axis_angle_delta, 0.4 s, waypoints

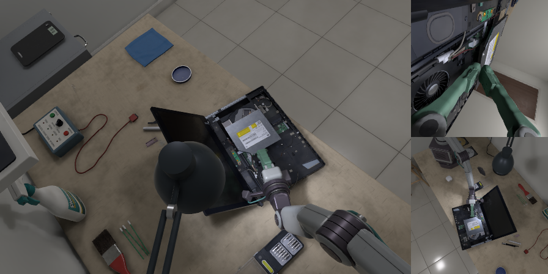R 352 -512 783, 22 -90 -37, 9 -36 93, 1. Camera 372 -196 1590, 17 -42 -89, -98 -3 -17

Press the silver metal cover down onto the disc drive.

position: 0.2 -1.3 0.1; rotation: 0.76 0.37 0.53 0.4; gripper: 0.0
